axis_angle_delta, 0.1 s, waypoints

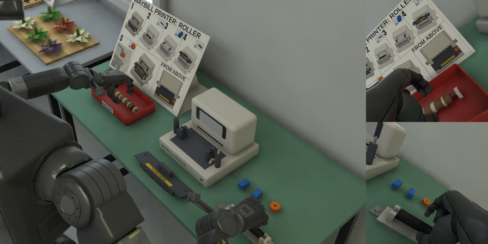R 395 -355 44, 33 2 -95, 92 -24 31, 20, tips 15 23 124, 15 71 125, 6 43 74, -10 41 66, -22 39 60. L 607 267 50, 30 -8 -95, -92 25 -31, 40, tips 14 -16 125, 23 -71 125, 6 -71 125, -10 -40 66, -22 -40 58. Base. Camera -304 -647 1052, 61 44 -66, 58 -81 -1

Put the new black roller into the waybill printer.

right position: 0.0 -0.1 -1.3; rotation: 0.89 0.46 -0.02 0.5; gripper: 0.5; thumb: 0.0 1.2 0.0; index: 0.1 -1.2 0.0; middle: 0.0 0.0 0.0; ring: 0.0 0.0 0.0; little: 0.1 0.0 -0.1
left position: 0.1 -0.1 5.4; rotation: 0.08 -0.96 -0.27 0.1; gripper: 3.4; thumb: 0.1 -0.6 0.0; index: 0.0 -0.1 0.0; middle: 0.0 0.0 0.0; ring: 0.0 0.0 0.0; little: 0.0 0.1 0.1
base: 0.0 0.0 0.0
